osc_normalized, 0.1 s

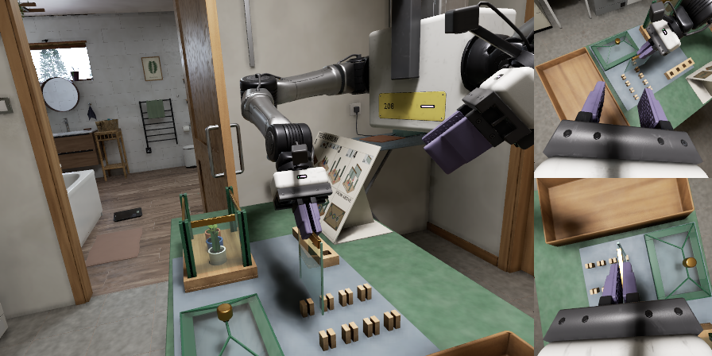R 540 186 211, 18 61 -77, 97 -25 3, 5. L 475 374 362, 49 -59 -64, -77 -64 -1, 53. Camera 827 622 450, -43 -87 -26, -88 46 -9

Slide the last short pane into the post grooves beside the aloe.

[0.012, -0.109, 0.092, -0.001, -0.004, -0.110, 0.99, 0.000, 0.000, 0.000, 0.000, 0.000, 0.000, -0.12]
